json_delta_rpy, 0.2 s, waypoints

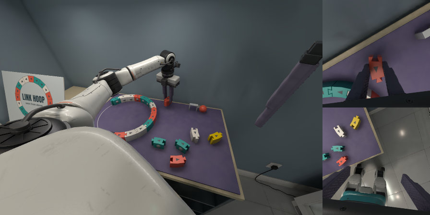R 371 -42 336, 0 0 -100, 0 -100 0, 128. L 565 445 78, 10 1 -100, 17 -99 0, 32. Base. Head 46 40. Camera 129 61 488, 53 55 -64, 72 -70 0

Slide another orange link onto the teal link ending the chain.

{"left": {"position": {"x": -5.7, "y": 5.6, "z": 25.0}, "rotation": {"roll": 0.0, "pitch": 0.1, "yaw": 0.0}, "grip": 0.16}}
